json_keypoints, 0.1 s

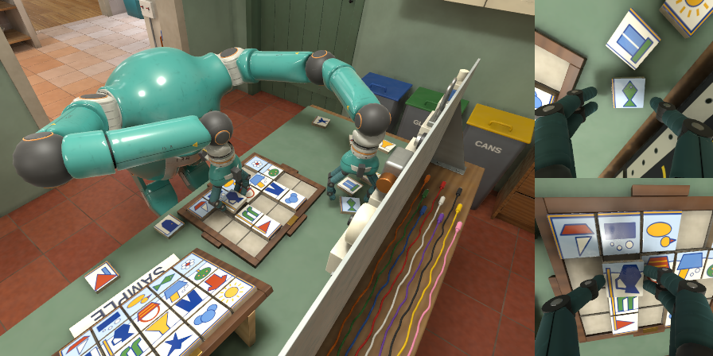R 444 -83 59, -3 12 -99, -15 98 13, 51, tips 0 -34 145, 12 34 146, -12 34 147. L 654 154 58, -1 0 -100, 82 58 -1, 73, tips 0 46 146, 12 -45 147, -12 -45 147. Base. Camera 907 -423 657, -51 52 -68, 70 71 2
{"right": {"points": [446.8, -98.3, 177.9, 449.0, -118.0, 54.4, 438.5, -48.6, 63.4], "thumb": [0.0, -34.1, 145.3], "index": [11.5, 33.8, 146.3], "middle": [-11.5, 33.9, 146.8]}, "left": {"points": [654.7, 154.4, 178.2, 691.7, 181.0, 57.8, 615.6, 126.9, 58.6], "thumb": [0.0, 45.6, 145.5], "index": [11.5, -44.6, 146.7], "middle": [-11.5, -44.9, 146.7]}, "base": [0.0, 0.0, 0.000]}

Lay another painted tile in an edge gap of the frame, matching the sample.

{"right": {"points": [446.5, -98.7, 178.4, 447.8, -111.0, 55.9, 439.5, -56.3, 63.0], "thumb": [0.0, -26.1, 143.7], "index": [11.5, 28.6, 145.7], "middle": [-11.5, 28.2, 145.9]}, "left": {"points": [657.3, 161.1, 172.5, 693.6, 190.9, 52.5, 620.8, 131.5, 52.5], "thumb": [0.0, 45.8, 145.5], "index": [11.5, -45.2, 146.7], "middle": [-11.5, -45.3, 146.7]}, "base": [0.0, -0.2, 0.000]}
